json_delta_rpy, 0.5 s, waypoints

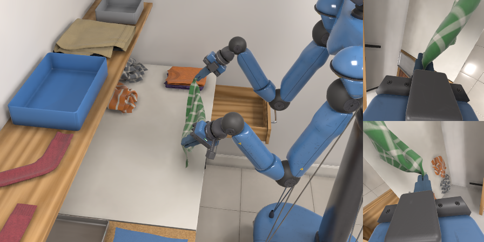R 575 -225 1053, 69 6 -72, 71 -20 67, 2. L 576 218 1054, 69 -26 -67, -71 -11 -69, 6. Base. Camera 459 1408 2083, 9 -78 -62, -99 -13 2

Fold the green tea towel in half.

{"right": {"position": {"x": -0.1, "y": 0.0, "z": 0.2}, "grip": 0.00}, "left": {"position": {"x": -0.1, "y": -0.1, "z": 0.0}, "grip": 0.00}, "base": {"forward": 0.0, "left": 0.2, "turn_left": 0.0}}
